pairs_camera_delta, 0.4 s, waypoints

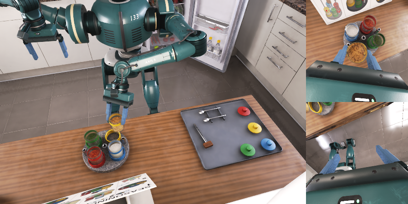R -416 -190 806, 2 68 73, -99 9 -6, 110. L -151 71 809, -16 94 29, -94 -24 24, 56. Base. Camera 785, -2 -68 -73

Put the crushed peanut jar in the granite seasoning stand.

R: position x=+0 y=+0 z=+0 rotation rx=+0.0 ry=+0.1 rz=+0.0 | L: position x=-29 y=+16 z=+1 rotation rx=-1.0 ry=+2.3 rz=+3.0 grip=-10 | base forward=+0 left=+0 turn_left=+0.0
